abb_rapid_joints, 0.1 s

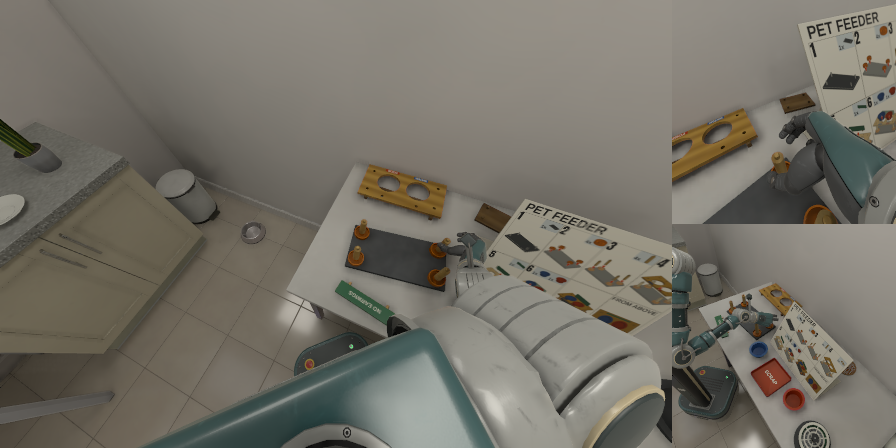R joints -41 1 37 125 -1 -39 88, 270 -457 110, 69 -2 -72, 0 -100 2, 54, tips 15 12 124, 24 81 125, 6 81 125, -10 41 66, -21 39 60. Torso joints 841. Base. Camera 112 -26 726, 47 -17 -86, -35 -94 0
MoveAbsJ [-41.0,1.2,37.3,124.6,-1.1,-38.8,88.0], vmax, fine, tool0;
g_MoveTo 53.6;
Set_thumb [15.4,12.5,124.3];
Set_index [23.9,81.4,125.1];
Set_middle [6.4,80.7,125.1];
Set_ring [-9.9,40.7,66.2];
Set_little [-21.1,38.8,59.9];
Set_torso [840.8];
Set_base [0.0,0.0,0.0];

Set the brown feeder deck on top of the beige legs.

MoveAbsJ [-39.4,10.0,35.8,125.3,-1.7,-46.1,94.4], vmax, fine, tool0;
g_MoveTo 53.5;
Set_thumb [15.3,11.8,124.2];
Set_index [23.9,81.5,125.0];
Set_middle [6.5,80.8,125.1];
Set_little [-20.9,38.7,60.0];
Set_base [-0.1,-0.1,0.0];
